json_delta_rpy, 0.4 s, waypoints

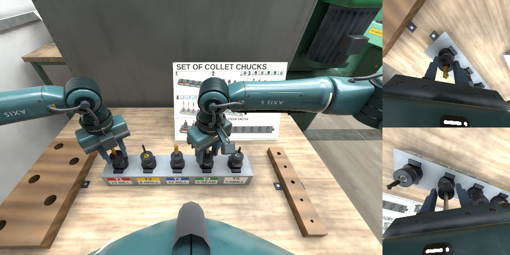R 399 -48 108, 0 -1 -100, -55 83 -1, 46. L 398 222 110, 0 0 -100, 59 -81 0, 35. Base. Head 0 44. Camera 111 0 503, 72 0 -69, 0 -100 0

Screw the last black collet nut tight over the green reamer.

{"right": {"position": {"x": -0.1, "y": -0.1, "z": 0.0}, "rotation": {"roll": 0.0, "pitch": 0.4, "yaw": 51.5}}, "left": {"position": {"x": 0.1, "y": -0.1, "z": -0.9}, "rotation": {"roll": -0.3, "pitch": 0.2, "yaw": -47.7}, "grip": 0.22}, "base": {"forward": 0.1, "left": 0.0, "turn_left": 0.0}}
